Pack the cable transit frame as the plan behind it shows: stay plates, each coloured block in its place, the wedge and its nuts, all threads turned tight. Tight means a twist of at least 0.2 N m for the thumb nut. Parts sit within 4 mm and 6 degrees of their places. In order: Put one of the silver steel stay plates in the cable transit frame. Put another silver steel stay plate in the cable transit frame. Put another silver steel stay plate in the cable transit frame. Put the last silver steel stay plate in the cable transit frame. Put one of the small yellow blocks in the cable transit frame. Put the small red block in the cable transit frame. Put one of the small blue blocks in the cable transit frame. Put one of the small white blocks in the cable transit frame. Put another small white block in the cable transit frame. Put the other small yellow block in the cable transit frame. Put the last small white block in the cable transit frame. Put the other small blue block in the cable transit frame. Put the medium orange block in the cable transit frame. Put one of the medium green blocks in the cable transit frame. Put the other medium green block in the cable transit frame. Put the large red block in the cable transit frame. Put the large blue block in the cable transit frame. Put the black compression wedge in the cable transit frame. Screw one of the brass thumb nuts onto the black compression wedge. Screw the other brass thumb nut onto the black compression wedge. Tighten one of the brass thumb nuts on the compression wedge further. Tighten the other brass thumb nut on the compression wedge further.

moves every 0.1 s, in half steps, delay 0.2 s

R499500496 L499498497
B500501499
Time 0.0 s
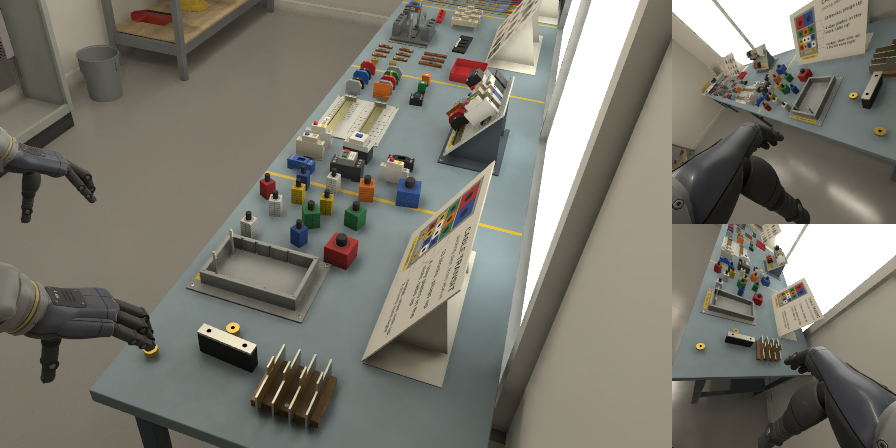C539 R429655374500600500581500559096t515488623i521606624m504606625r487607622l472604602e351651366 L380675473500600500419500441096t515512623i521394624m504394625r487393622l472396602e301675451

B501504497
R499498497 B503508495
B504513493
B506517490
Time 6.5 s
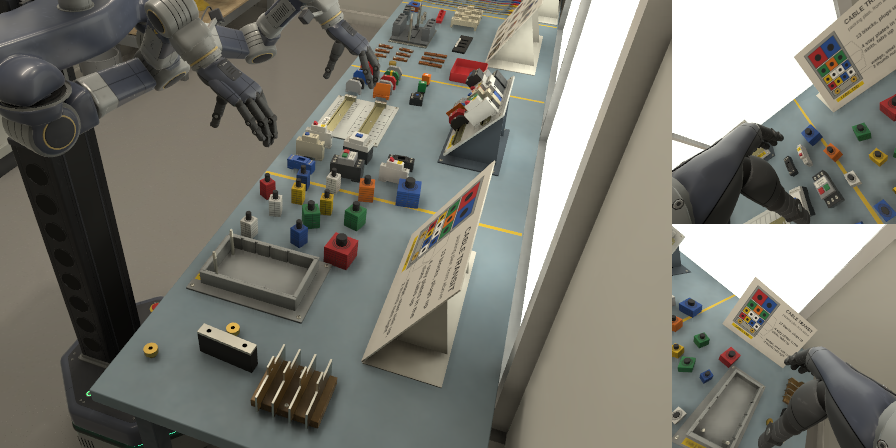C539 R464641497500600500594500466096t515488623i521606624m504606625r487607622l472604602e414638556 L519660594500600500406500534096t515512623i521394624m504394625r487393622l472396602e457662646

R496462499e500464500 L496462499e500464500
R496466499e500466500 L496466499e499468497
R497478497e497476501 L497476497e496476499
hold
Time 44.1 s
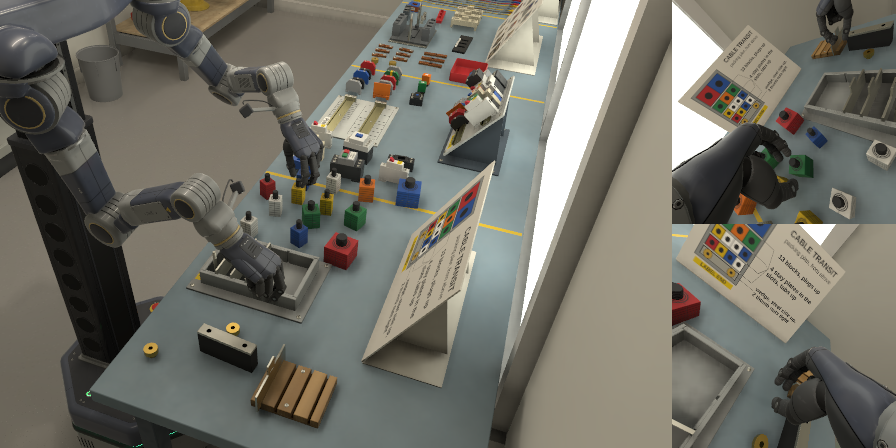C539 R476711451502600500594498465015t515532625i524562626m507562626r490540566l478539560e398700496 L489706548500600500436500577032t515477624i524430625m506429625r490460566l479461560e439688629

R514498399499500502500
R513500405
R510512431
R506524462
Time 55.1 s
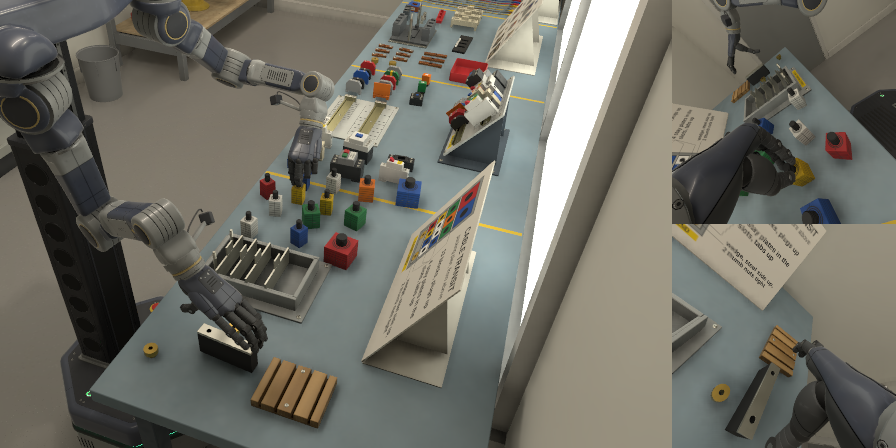C539 R457715435496600492590500457096t515464606i521630607m504630608r488631605l469624585e389703496 L489721567500600500525500597006t514465625i524445627m506443626r490460566l478461559e439680639

L497496501i499506498r500500497
L498478499r500500497l501500498
L498452499i498507498l501499498e517478511
L494424493t502490497m500505498r500500497l500500498e527468514
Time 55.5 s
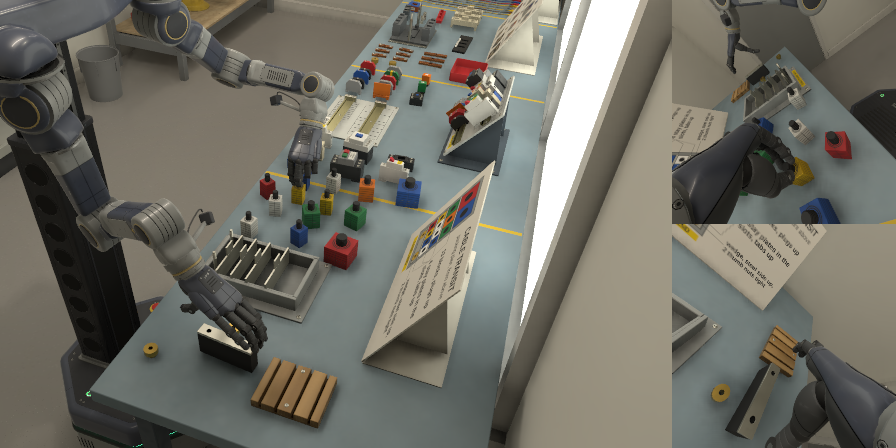C539 R457715436496600492590500457096t515464606i521630607m504630608r488631605l469624585e389703496 L489721567500600500525500597005t515463624i525444626m506443625r490460562l479461556e440680639

L490406486r500500497l500500498e533466510
L480414463e539470497
L467434439500502500500r500499498l500499498
L459462419500504500500
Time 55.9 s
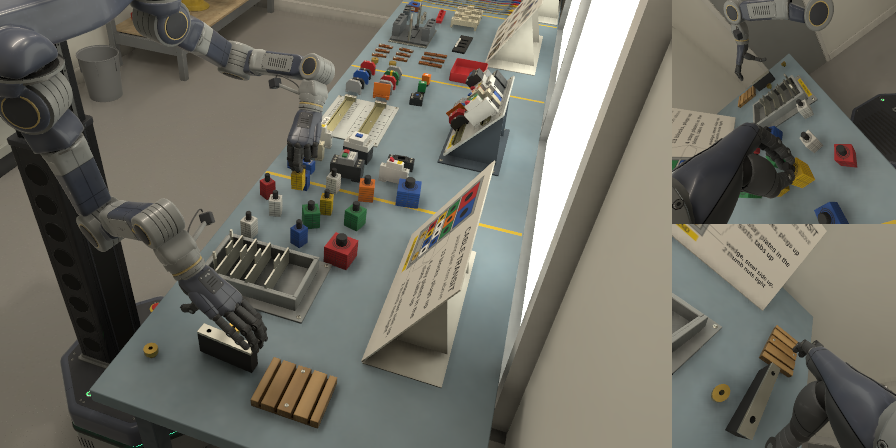C539 R457715436496600492590500457096t515464606i521630607m504630608r488631605l469624585e389703496 L488704565501600500525500597005t515463624i524444626m506443625r490460559l479461554e446673641

L455484409
L451496406500504500500r500499499l500499499e542500456
L451500407e544496450
L453500408500504500500e542498443
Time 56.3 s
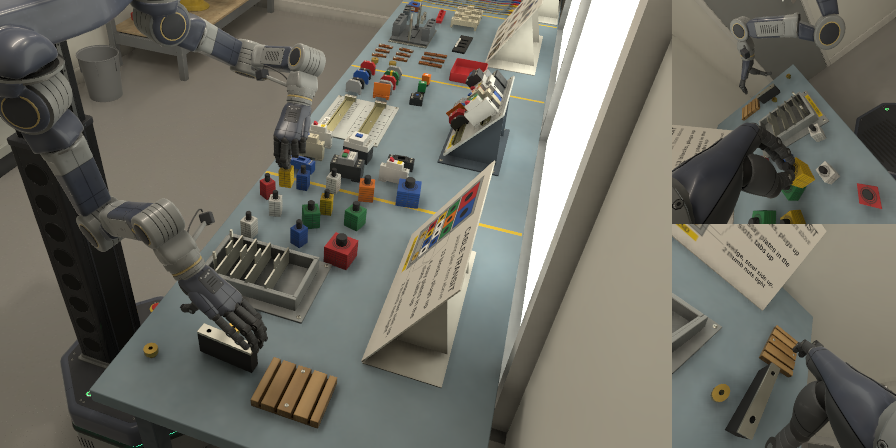C539 R457715435496600492590500457096t515464606i521630607m504630608r488631605l469624585e389703496 L479697547500600500528499596005t515463624i524444626m506443625r490459558l479460552e456672633

L453498408498504499500r499499499l500499499e540498436
L453498408498504499500e540496432
L453500408e538494425
L453500408498504499500e534492419
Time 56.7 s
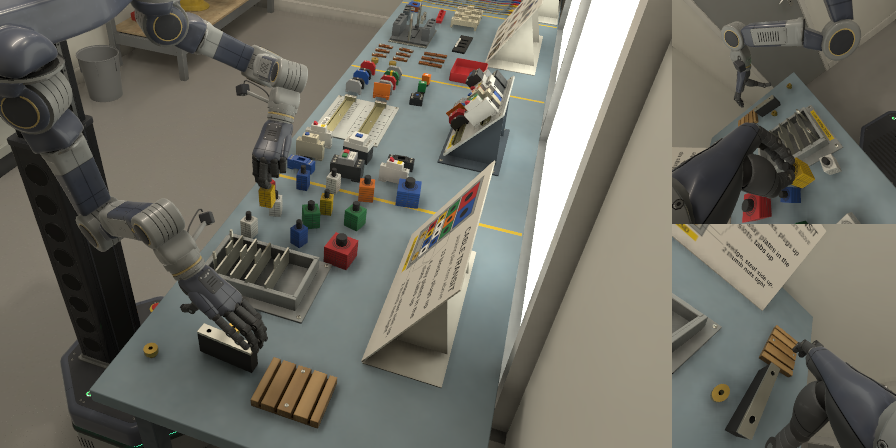C539 R457715435496600492590500457096t515464606i521630607m504630608r488631605l469624585e389703496 L469697526501600501531499595005t515463624i524444626m506443625r490458556l478458551e465671619

L455502413498504499500e527492420
L466512434
L478522462
L488516485
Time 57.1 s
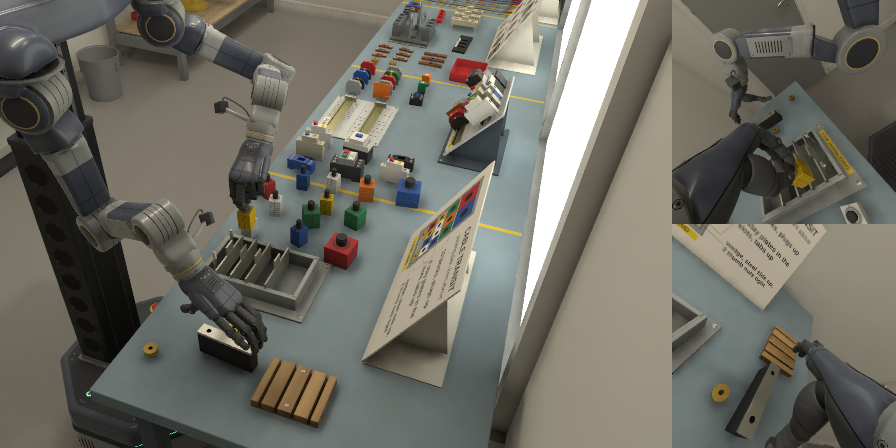C539 R457715435496600492590500457096t515464606i521630607m504630608r488631605l469624585e389703496 L459698507501600501533499594005t515463624i524444626m506443625r490458556l478458551e471669603

hold
hold
hold
hold
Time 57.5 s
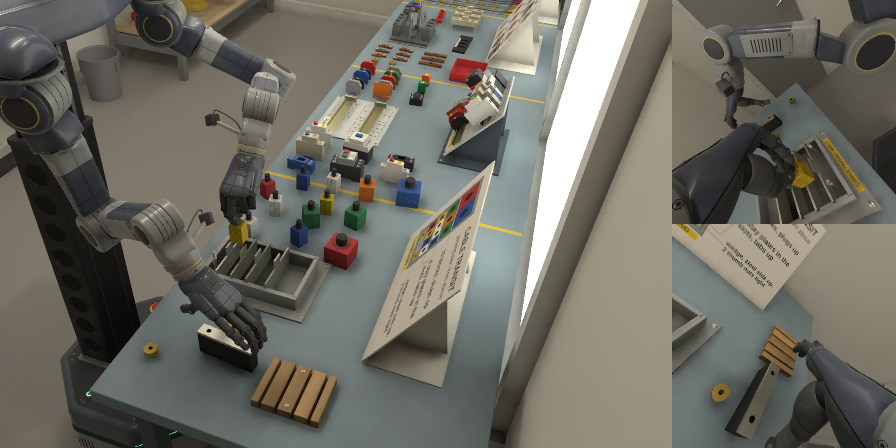C539 R457715435496600492590500457096t515464606i521630607m504630608r488631605l469624585e389703496 L457701503501600500533499594005t515463624i524444626m506443625r490458556l478458551e471671601

L497500501500502500500
L499500502497504501500
L502498505492510505500
L504500506492510505500
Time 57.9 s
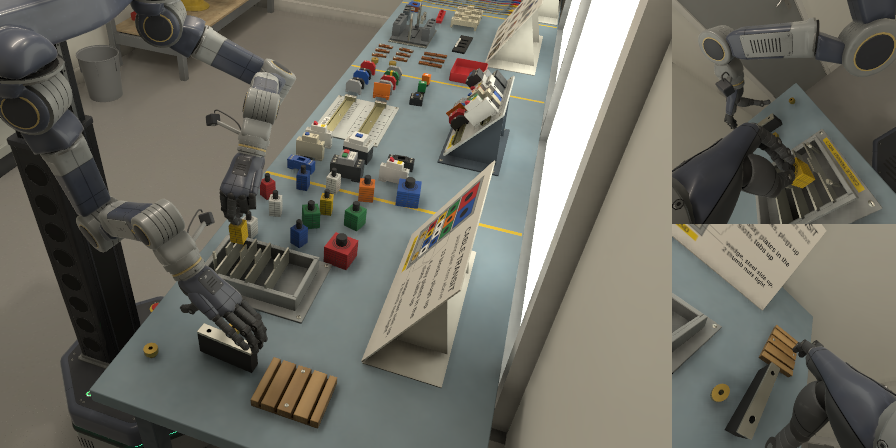C539 R457715435496600492590500457096t515464606i521630607m504630608r488631605l469624585e389703496 L457701503500600499535500594005t515463624i524444626m506443625r490458556l478458551e470671601

L501502504
L497508501499502502500
L497518501
L497520501
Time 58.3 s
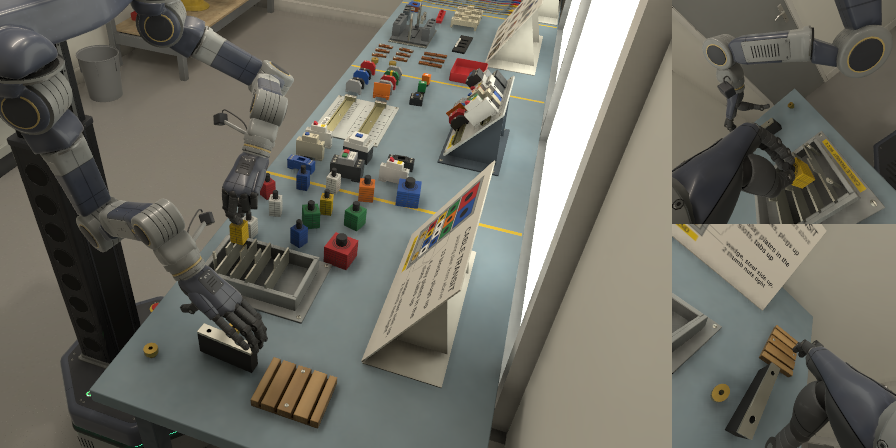C539 R457715435496600492590500457096t515464606i521630607m504630608r488631605l469624585e389703496 L458702504497600496539505592005t515463624i524444626m506443625r490458556l478458551e469673603

hold
hold
Li498508497m500504499r500499499
hold
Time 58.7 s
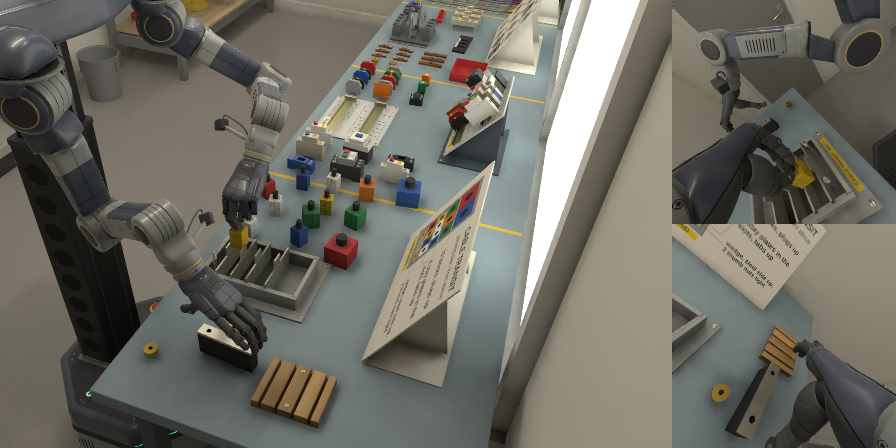C539 R457715435496600492590500457096t515464606i521630607m504630608r488631605l469624585e389703496 L458705504497600496539505592005t515463624i524444626m506443625r490458556l478458551e468674603

L497510501
L497530501
L500548500
L500558500e483518505
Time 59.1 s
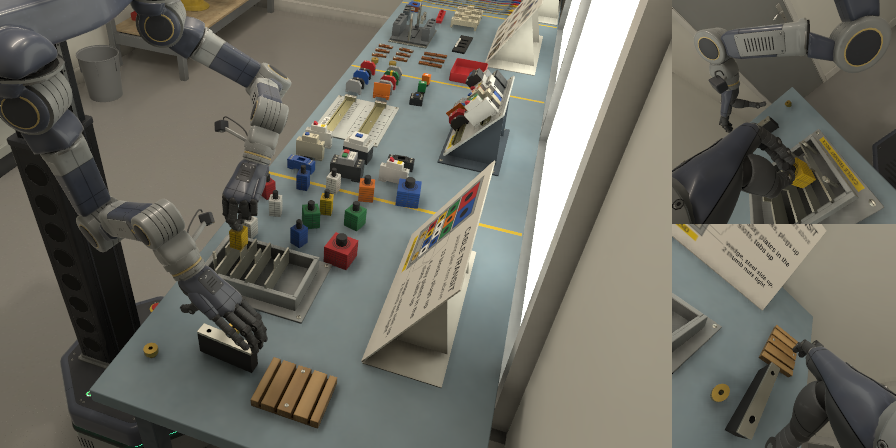C539 R457715435496600492590500457096t515464606i521630607m504630608r488631605l469624585e389703496 L458708504497600496539505592005t515463624i524444626m506443626r490457555l478458551e467676604

L497554501
L499540504
L499524502
L497510501
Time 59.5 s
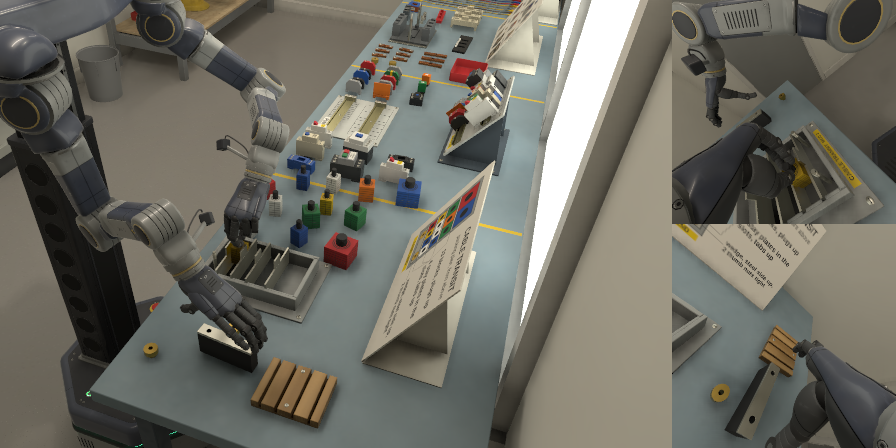C539 R457715435496600492590500457096t515464606i521630607m504630608r488631605l469624585e389703496 L458719504497600496539505592005t515463624i524444626m506443626r490457555l478458551e463680605

L497502501
hold
hold
Lt501495499i499504499m500502500
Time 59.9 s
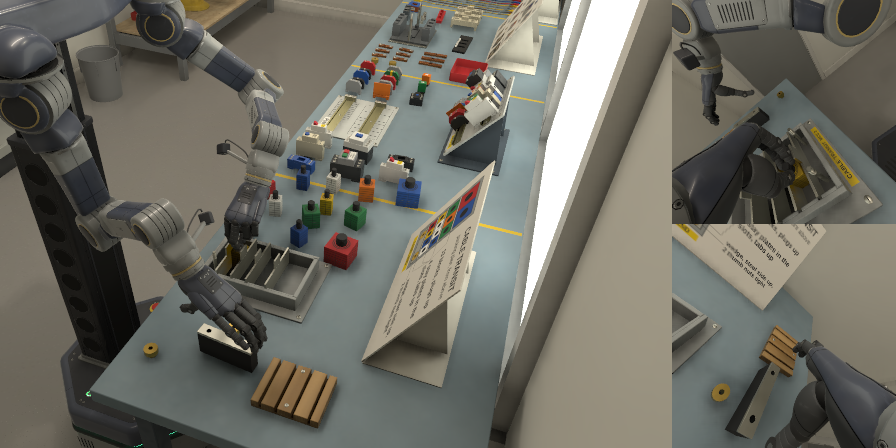C539 R457715435496600492590500457096t515464606i521630607m504630608r488631605l469624585e389703496 L458720504497600496539505592005t515463624i524444626m506443625r490457555l478458551e462680605

L500500500t499500500i500501500m500501500
Lt500501500i500498500m500498500
L497496501t500502500i500497500m500497500
L497482501t500503500i500496500m500496500
L498466506500498500500t500507499i500491499m500493499r500501502l500501501
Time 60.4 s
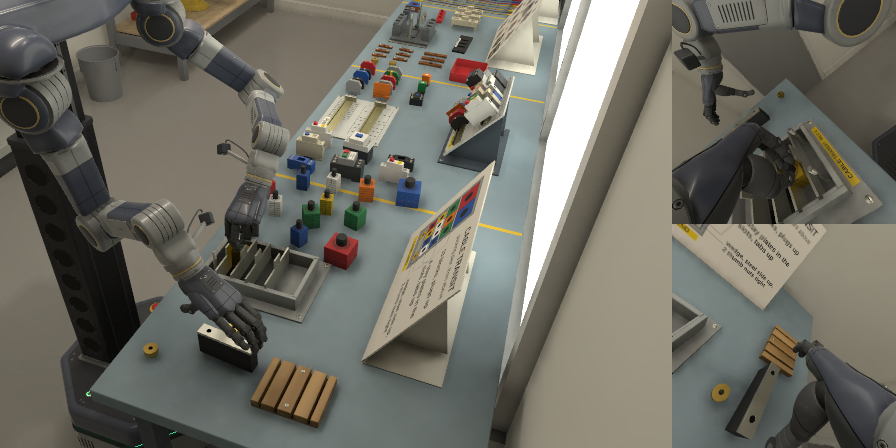C539 R457715435496600492590500457096t515464606i521630607m504630608r488631605l469624585e389703496 L458720504497600496539505592009t514466625i525442626m506441626r490457555l478458551e463680605

L502462529500492500500t500505499i499493499m500495499r500502506l501503503
L507466556501486498500t501503500i499496500m500497500r500501504l500501504e490496552
L510478583503482499500r500502504l500501503e473502573
L513492598504478499500i500501500r500501505l501501506e451510587
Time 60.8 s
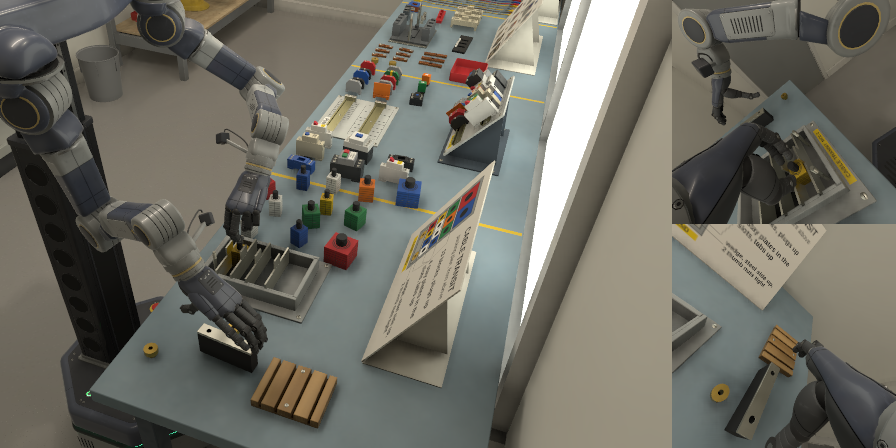C539 R457715435496600492590500457096t515464606i521630607m504630608r488631605l469624585e389703496 L459713510498600496534505594021t515471624i524434626m506435625r490459560l478460553e462679610

L513498603502476501500e434512589
L513500603502476501500r500499503e427510584
L513500605504476499500r500500502e422504578
L513500605504476499500r500500501e418496572
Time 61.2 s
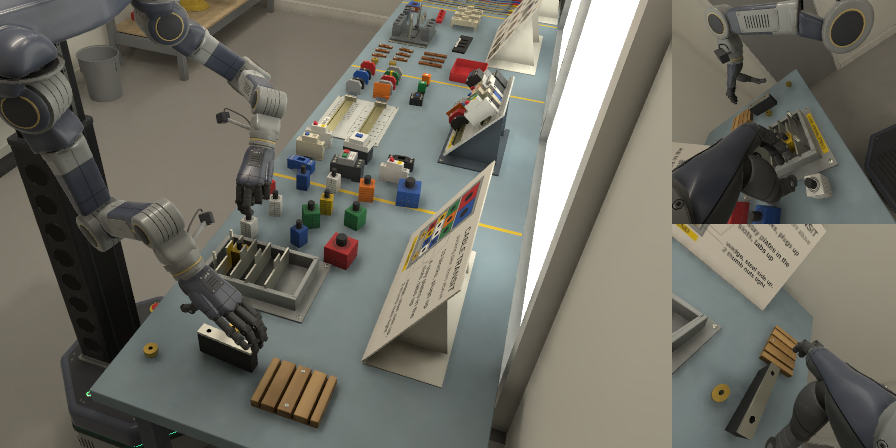C539 R457715436496600492590500457096t515464606i521630607m504630608r488631605l469624585e389703496 L462712532499600497517504599021t515471625i524435626m506435625r490460565l479461559e448681630

L513500603504474499500e414490566
L513500603504474499500e413486558
L513500603503476499500e411484551
L513502598503478499500
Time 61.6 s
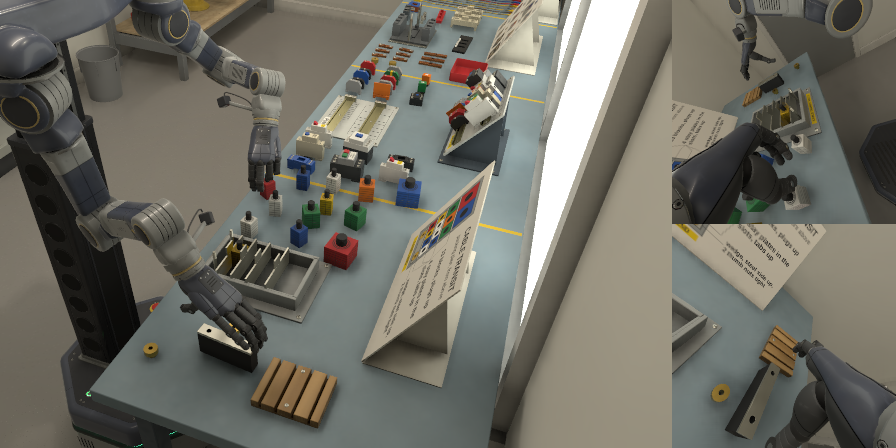C539 R457715435496600492590500457096t515464606i521630607m504630608r488631605l469624585e389703496 L466712555500600499497501600021t515471625i524435626m506435625r490460566l479461559e428680645

L509510576502482501500
L506516549502488501500
L504512523
hold
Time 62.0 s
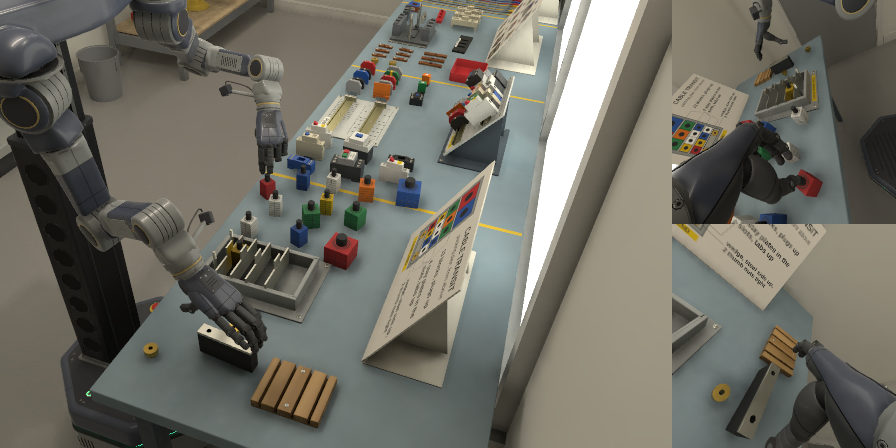C539 R457715436496600492590500457096t515464606i521630607m504630608r488631605l469624585e390703496 L468714571500600499483501599021t515471625i524435626m506435625r490460566l479461559e413677651

L498500499
hold
L497500501t500495500i500505500m500504500
L497514501m500505500
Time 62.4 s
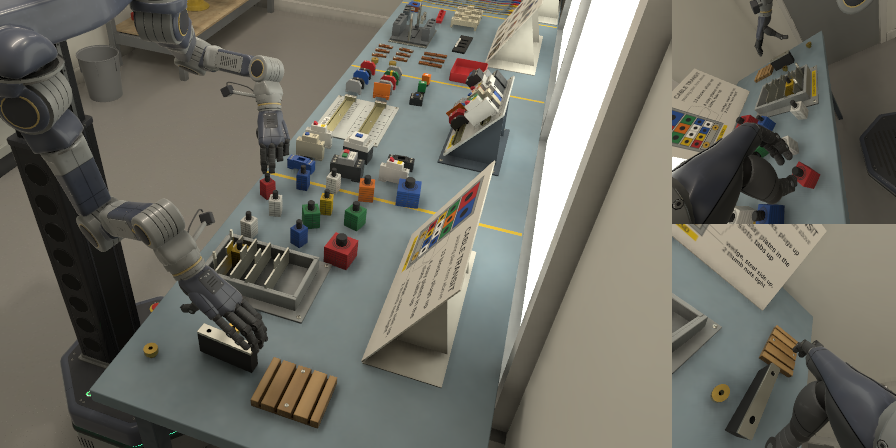C539 R457715435496600492590500457096t515464606i521630607m504630608r488631605l469624585e390703496 L468714572500600500483500599021t515471625i524435626m506435625r490460566l479461559e412677651

L497530501t500495500i500506500m500505500e500492506
L498534499t500495500i500506500m500505500e507480515
L498528499t500495500i500506500m500505500e511476517
L497516501t500497500m500505500e507484509
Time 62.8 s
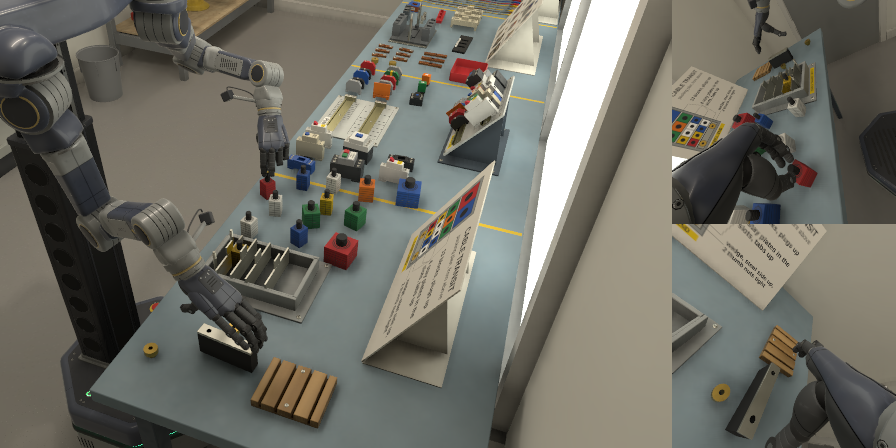C539 R457715436496600492590500457096t515464606i521630607m504630608r488631605l469624585e390703496 L468720572500600500483500599009t515465625i524442626m506441626r490460566l479461559e412675652

Lt500496499i499502499m500501499
Lt501491497i499504498m500502498r500499498l500499498
Lt501489496i499505498m500503498r500500497l501500497
L498496499m500504498r500500497l501500497
L498474499m500505498r500500497l501500497
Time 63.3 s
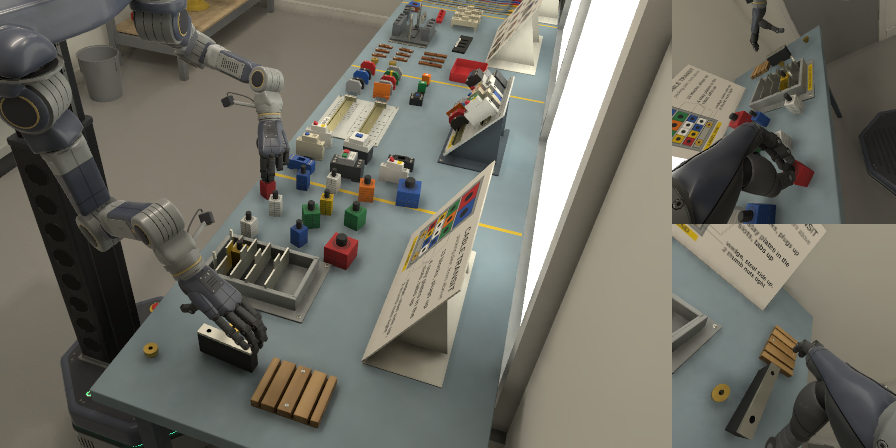C539 R457715435496600492590500457096t515464606i521630607m504630608r488631605l469624585e389703496 L468722572500600500483500599006t515464625i524443626m506442625r490459565l479461558e413673654

L497448497t501491497i498506498r500500497
L496422492500498500500r500500497l500500498
L495406483502496501500r500500497l500500498
L491416456502490501500
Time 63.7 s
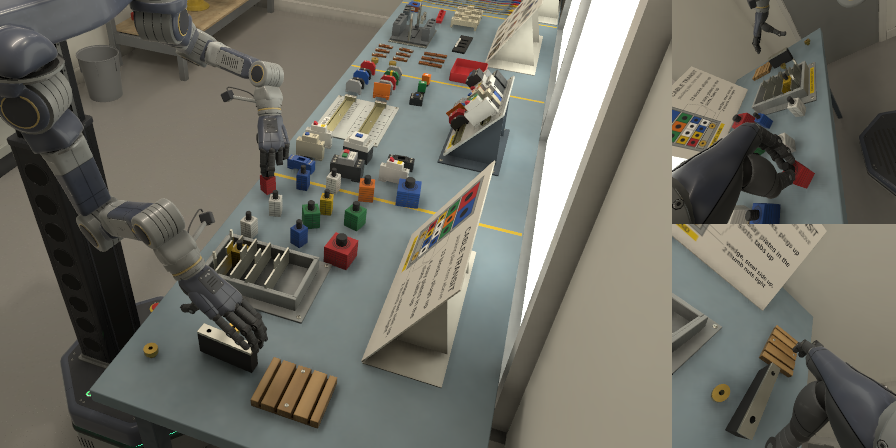C539 R457715436496600492590500457096t515464606i521630607m504630608r488631605l469624585e389703496 L468714572500600500483500599006t515464624i524444626m507442625r490460561l479461555e416671655

L489438426500482500500r500499497l500499498
L488464406500478500500
L485486396498476499500
L483498394498474499500
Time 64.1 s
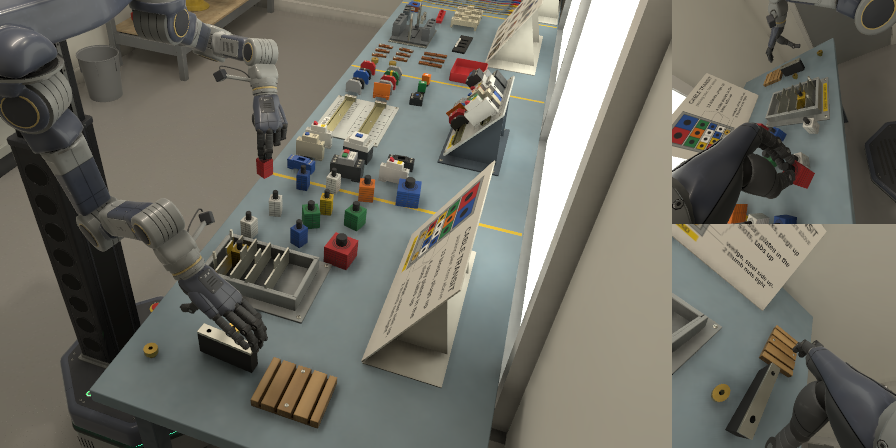C539 R457715436496600492590500457096t515464606i521630607m504630608r488631605l469624585e389703496 L466698558500600501471499596006t515464624i524444626m507443625r490459557l479460552e434670651

L482498393500474500500m499504498r499499499l500499499
L483498394500474500500
L484500392498474499500
L482500393499474497500r500498499e566508371
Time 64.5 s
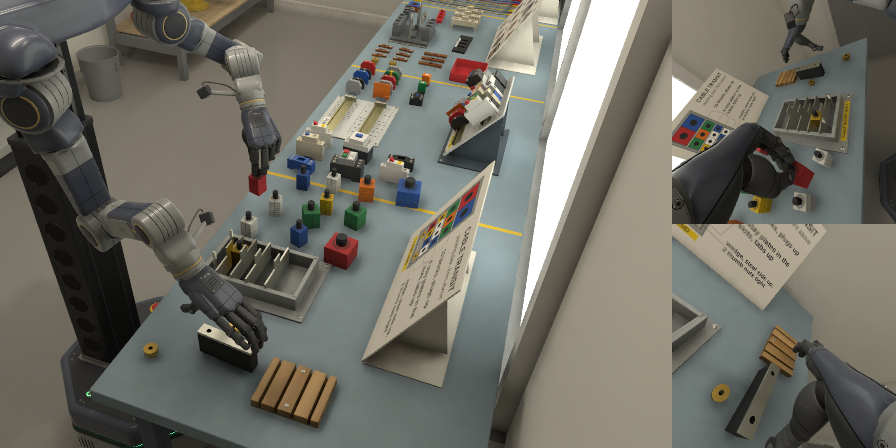C539 R457715436496600492590500457096t515464606i521630607m504630608r488631605l469624585e389703496 L464697537500600501456499590006t515464624i524444626m506443625r490459557l478459551e454676629

L484502398499476497500e552498374
L487512425498482499500e525502409
L489522454498488499500e505508451
L492516480
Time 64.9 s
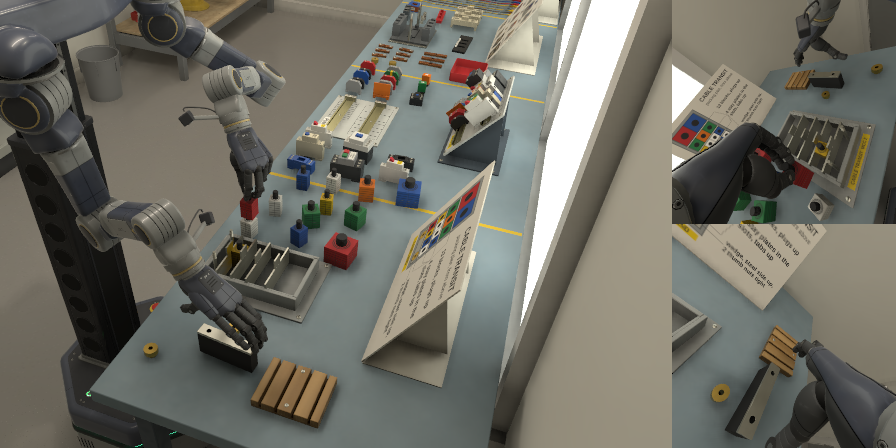C539 R457715435496600492590500457096t515464606i521630607m504630608r488631605l469624585e389703496 L461698515500600501440500580006t515464624i524444626m506443625r490457556l478459551e465677604

hold
hold
hold
L497514503496502499500
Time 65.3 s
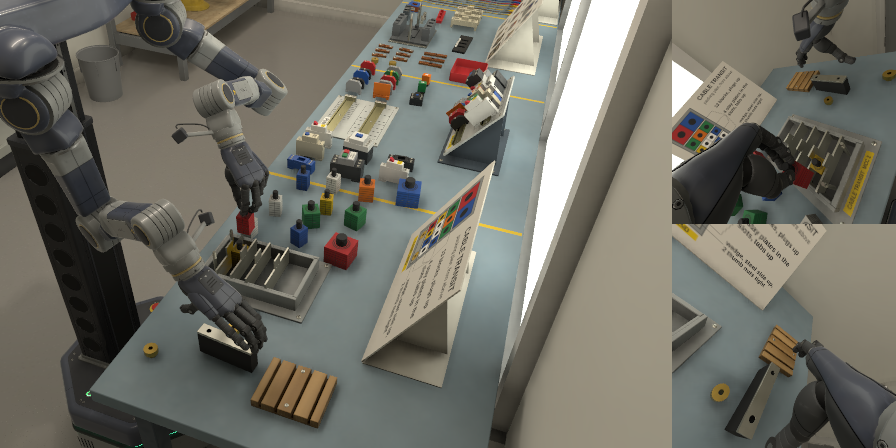C539 R457715435496600492590500457096t515464606i521630607m504630608r488631605l469624585e389703496 L460701511501600500437500577006t515464624i524444626m506443625r490457556l478459551e465678601

L495530507490502498500
L495536507
L497534503
L497528497
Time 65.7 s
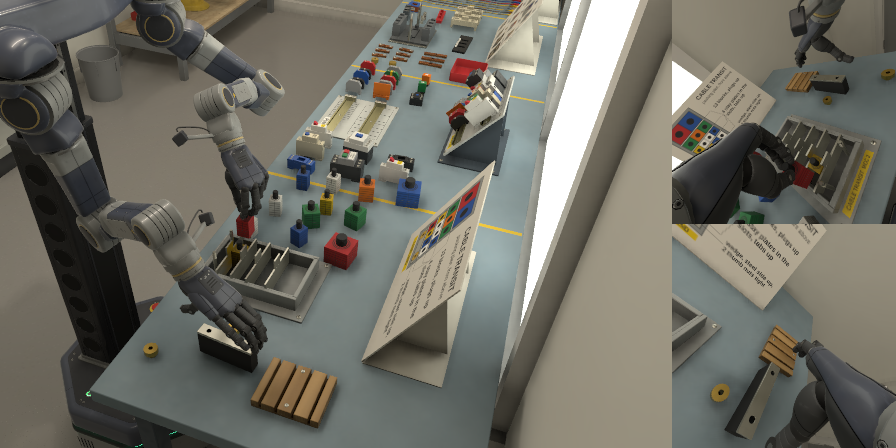C539 R457715435496600492590500457096t515464606i521630607m504630608r488631605l469624585e389703496 L460705511501600496437504578006t515464624i524444626m506443625r490457556l478459551e460682607

L496518492
L496508494
hold
hold
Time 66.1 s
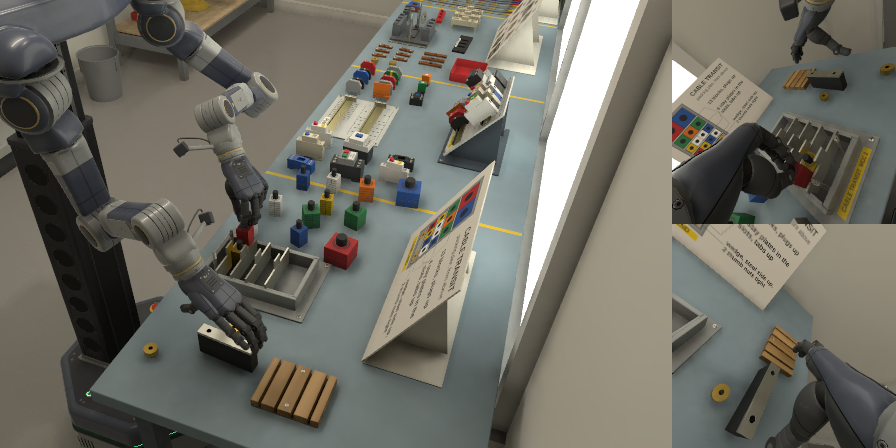C539 R457715435496600492590500457096t515464606i521630607m504630608r488631605l469624585e389703496 L459711510501600496438504578006t515464624i524444626m506443625r490457556l478459551e458684607

hold
hold
L499510502
L499520502
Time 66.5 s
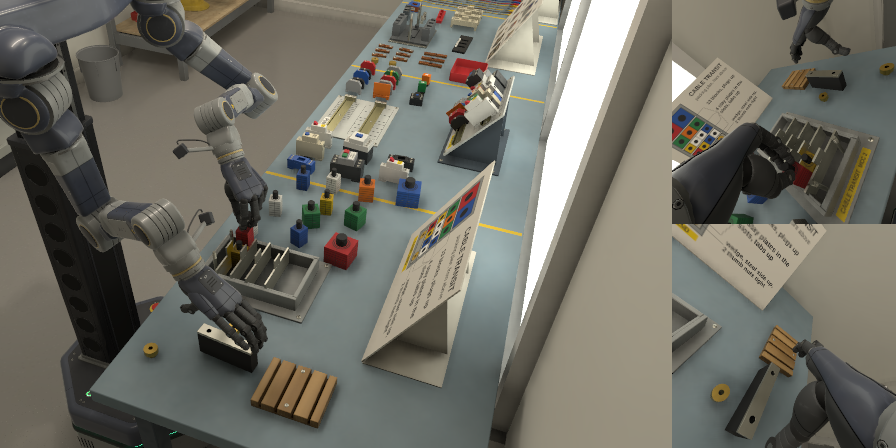C539 R457715435496600492590500457096t515464606i521630607m504630608r488631605l469624585e389703496 L459711510501600496438504578006t515464624i524444626m506443625r490457556l478459551e458684607

L499528504
L498534506e490504516
L499532504
L499526502
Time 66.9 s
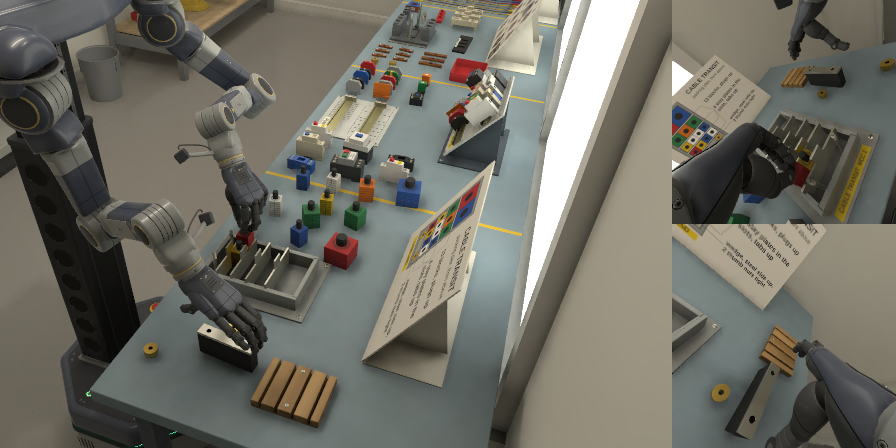C539 R457715435496600492590500457096t515464606i521630607m504630608r488631605l469624585e389703496 L459716511501600496438504578006t515464624i524444626m506443625r490457556l478459551e456685609

L497514501
hold
hold
Lt501493498i499505498m500502499
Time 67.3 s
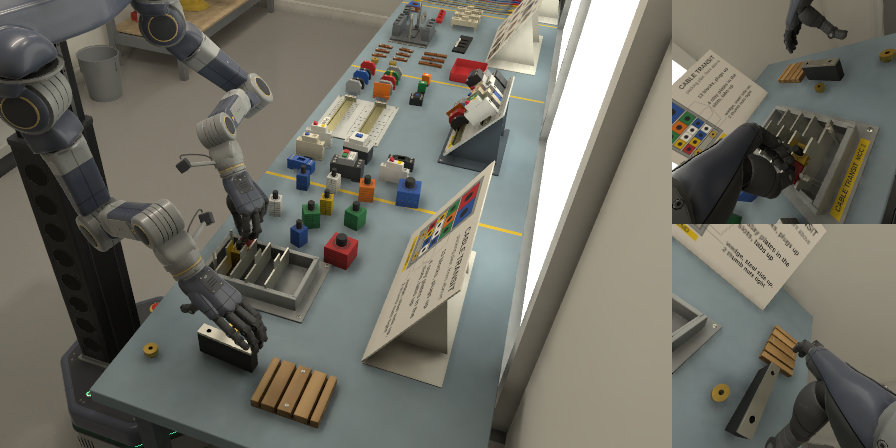C539 R457715435496600492590500457096t515464606i521630607m504630608r488631605l469624585e389703496 L459720511501600496438504578005t515463624i524444626m506443625r490457556l478459551e455686610

L499500502t500498500i500502500m500501500
L499498502t500501500i500499500m500499500
L497494501t500502500i500498500m500498500
L497482501t500503500i500497500m500497500
L501468504500502500500t500504500i500496500m500496500
L508462524500506500500t500505500i499493500m500494500r500502504l500500503
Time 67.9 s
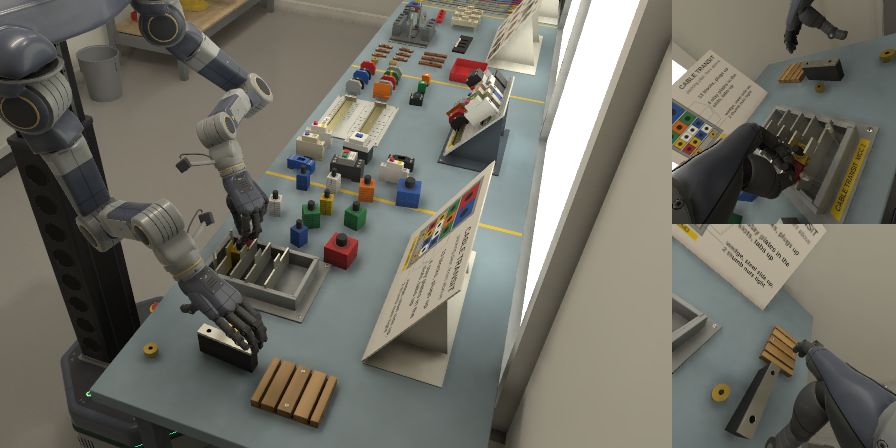C539 R457715435496600492590500457096t515464606i521630607m504630608r488631605l469624585e389703496 L460719511501600496437504578010t515466624i524441626m506440625r490457556l478459551e455685610

L520464550500510500500i499495499m500496500l500501503
L531478573503516499500r500502507l501502506e499460585
L538492588503520499500r500500504l500501503e489448605
L540498595502520501500r500500504l500500503e477440611
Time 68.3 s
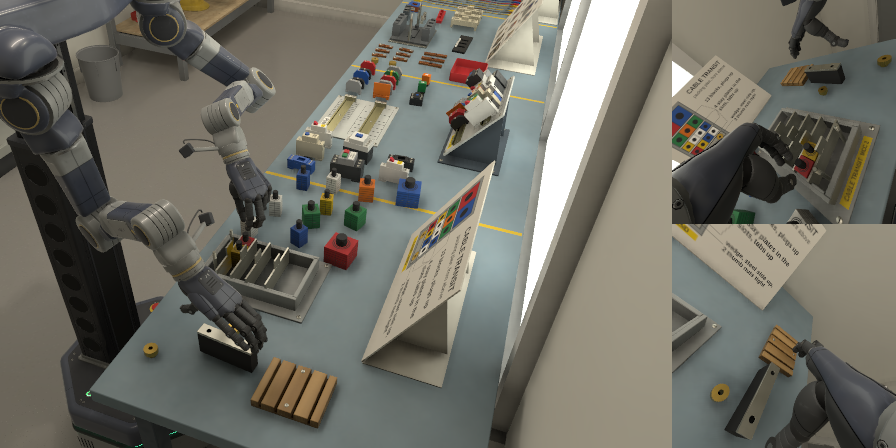C539 R457715435496600492590500457096t515464606i521630607m504630608r488631605l469624585e389703496 L463712518501600496442504582020t515470624i523436625m506435625r490459559l478459554e456680621

L540498595502520501500r500500502l500500502e470432604
L538498593502520501500r500500502
L540500594502520501500r500500502
L540500594502520501500l501500501
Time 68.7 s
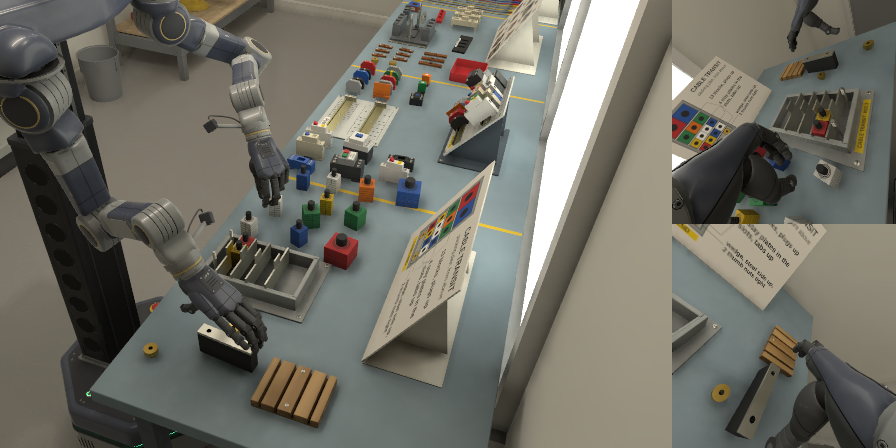C539 R457715436496600492590500457096t515464606i521630607m504630608r488631605l469624585e389703496 L472712539501600497456503590021t515471624i523435625m506435625r490459564l478460558e450665644

L540500594502520501500r500501501
L539498591502522501500
L539498591502522501500l500500501
L537498590502520501500
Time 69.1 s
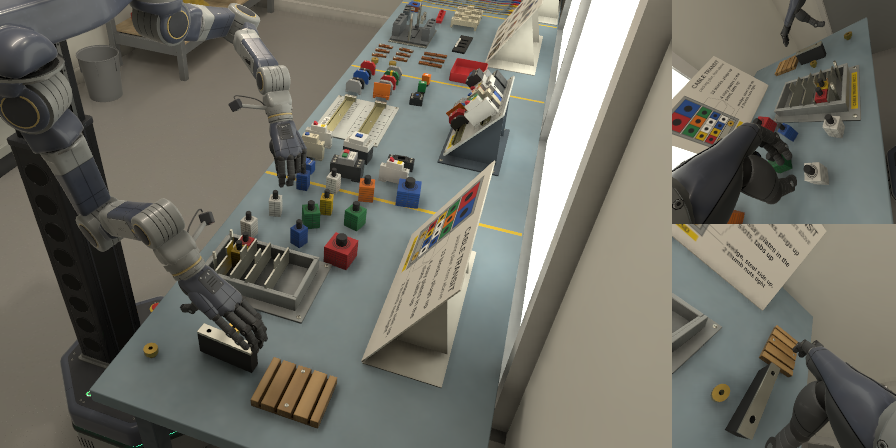C539 R457715436496600492590500457096t515464606i521630607m504630608r488631605l469624585e389703496 L481712560500600499469501595021t515471624i523435625m506435625r490459566l479461559e441651657

L534500587502520501500
L527508567503516499500
L517516542503510499500
L506512517502506501500
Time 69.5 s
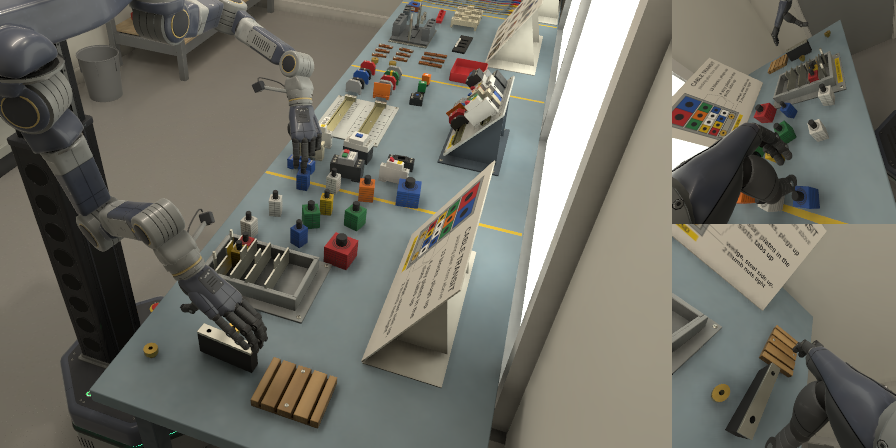C539 R457715436496600492590500457096t515464606i521630607m504630608r488631605l469624585e389703496 L490712579500600499483501599021t515471624i523435625m506435625r490460566l479461560e434651660

hold
hold
L496498499
hold
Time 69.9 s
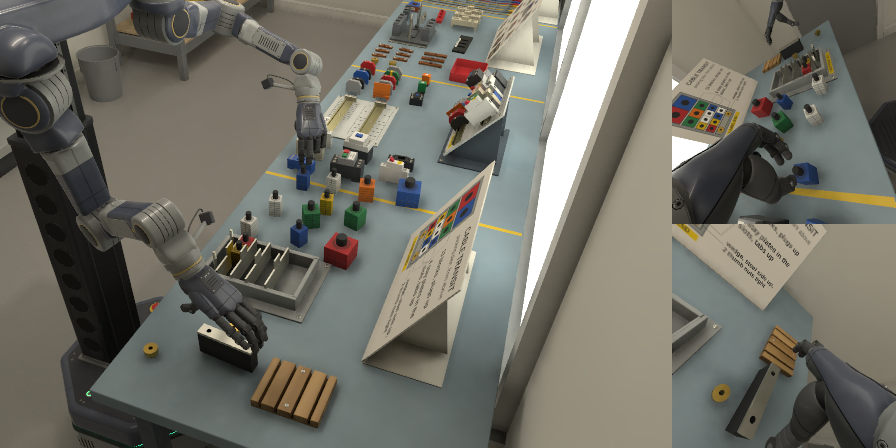C539 R457715436496600492590500457096t515464606i521630607m504630608r488631605l469624585e389703496 L492714583500600500487500599021t515471624i523435625m506435625r490460566l479461560e434652659

hold
L498516499t500495500i500504500m501505500e503504499
L497532501e501512496
L496534501t500495500i500504500m500505500e500516494
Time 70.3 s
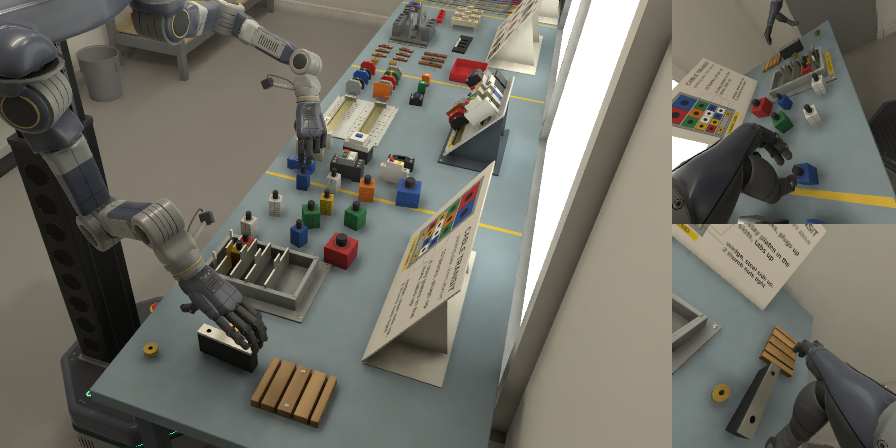C539 R457715436496600492590500457096t515464606i521630607m504630608r488631605l469624585e389703496 L492716583500600500487500599019t515470624i523436625m506436625r490460566l479461560e434652659

L498526499t500495500i500504500m500505500
L498516499t500495500i500504500m500505500
Lt500499500i500505500m500505500
Lt500497499i500501500m500501499
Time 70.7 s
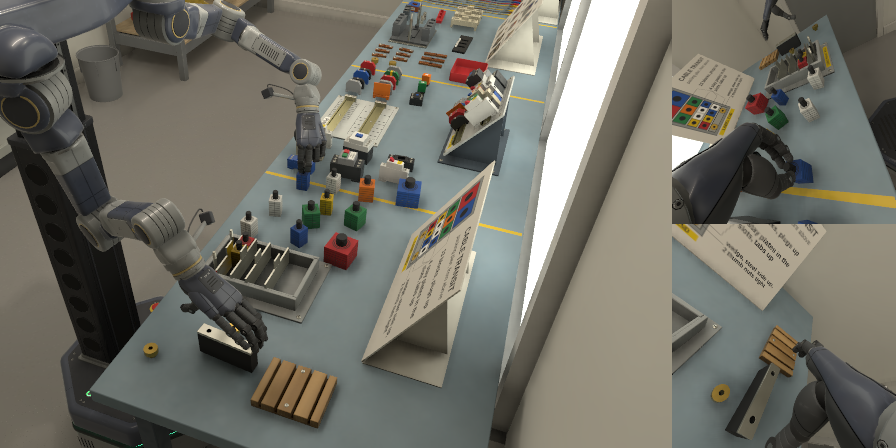C539 R457715436496600492590500457096t515464606i521630607m504630608r488631605l469624585e389703496 L491722583500600500487500599008t515465625i524441625m507442626r490460566l479461560e434655658

Lt501492497i499502499m500502498r500500499l500500499
L497496501t501487496i499503498m500503498r500500497l501500497
L498476499t501489496i499504498
L497448497t501490497i499506498m499505498r500500497l501499497
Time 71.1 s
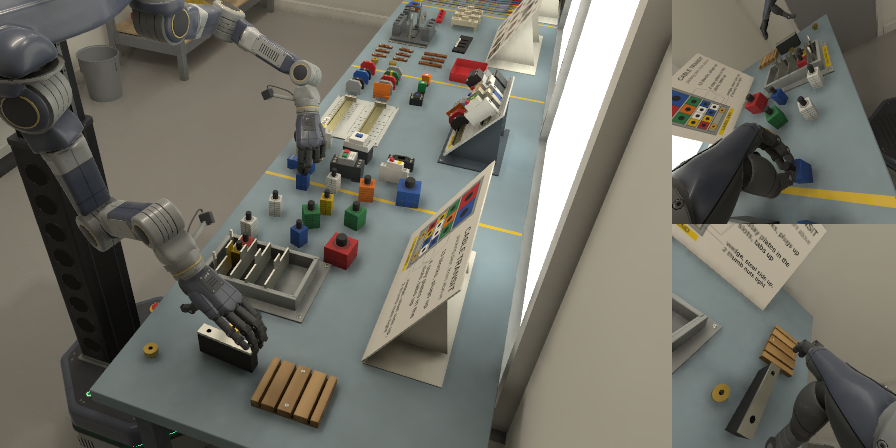C539 R457715436496600492590500457096t515464606i521630607m504630608r488631605l469624585e389703496 L491722583500600500487500599007t515463624i523441625m507443625r490460565l479461559e434655658

L494422493t501491497r500500497l501500498e507460511
L491408484l500500498e511450510
L483414460500502500500r500500497l500500498e522454504
L471434434e537462492
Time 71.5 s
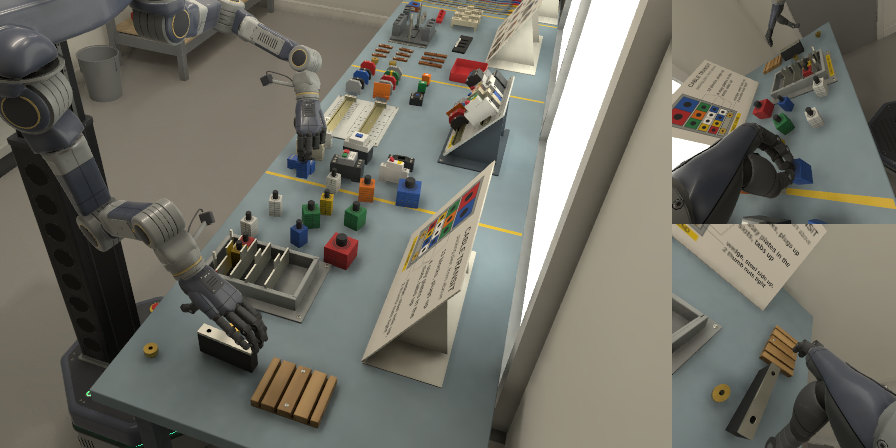C539 R457715436496600492590500457096t515464606i521630607m504630608r488631605l469624585e389703496 L491706582500600500487500599006t515463624i524441625m506444625r490460561l479460555e435647661

L463462414500502500500r500499497l500499498e549476482
L460484405500504500500e559486473
L458496404e568488461
L457500403500502500500r500499498l500499498e570492455
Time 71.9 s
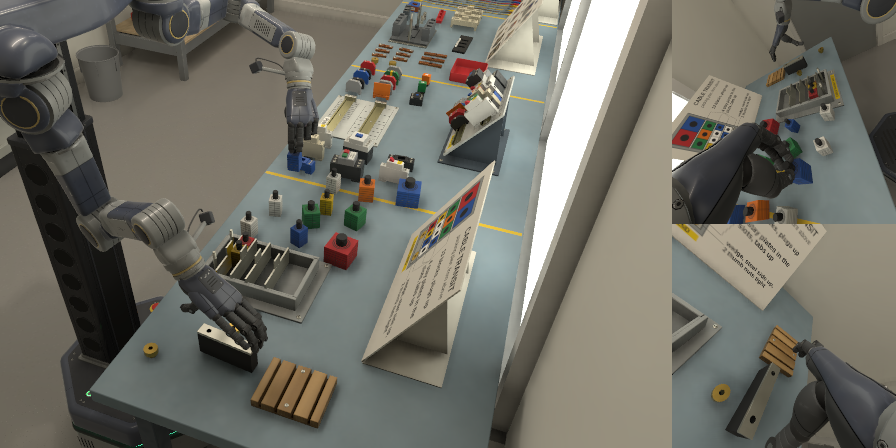C539 R457715436496600492590500457096t515464606i521630607m504630608r488631605l469624585e389703496 L484697564500600501489499599006t515463624i524441625m506444625r490459558l479459553e445641657

L457500403498502499500e570496447
L457498403498504499500e573498433
L457498403r499498499e572500424
L459498402500502500500t500493498m500503499e571500417
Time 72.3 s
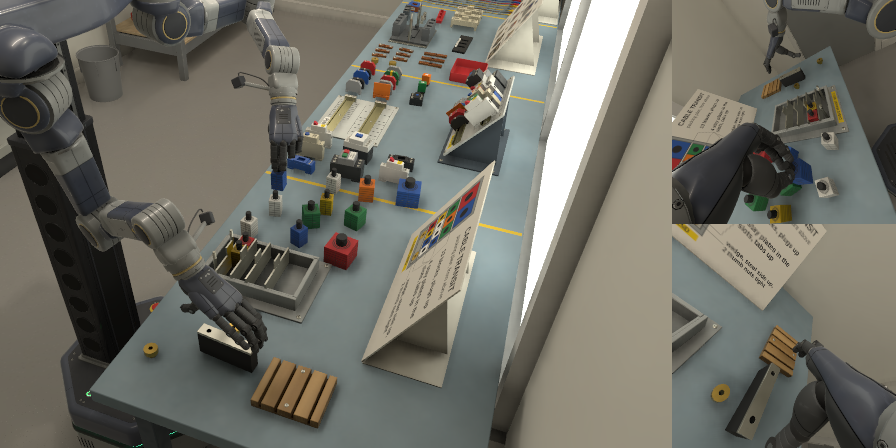C539 R457715436496600492590500457096t515464606i521630607m504630608r488631605l469624585e389703496 L475697543500600501492499600005t515463624i524441625m506444625r490459556l478458551e461639645

L459500402499502502500t500492498e564506406
L458498404498502499500e555508403
L457498403498504499500t501491497e546508398
L457498403e538506390
